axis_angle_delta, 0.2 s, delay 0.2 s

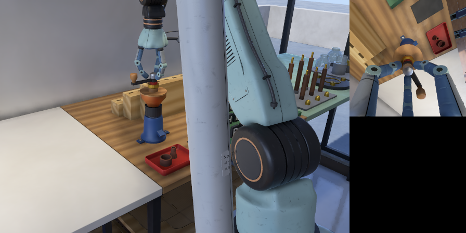R 516 -131 237, 0 0 -100, -51 86 0, 30, tips 0 -23 146, 20 11 146, -20 11 147. Base. Camera -306 468 552, 69 -59 -42, -64 -77 3

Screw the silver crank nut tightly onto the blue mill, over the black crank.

rotation: 0.00 0.00 -1.00 2.9; gripper: 1.8; thumb: 0.0 0.6 0.0; index: -0.6 -0.3 0.1; middle: 0.7 -0.4 0.0
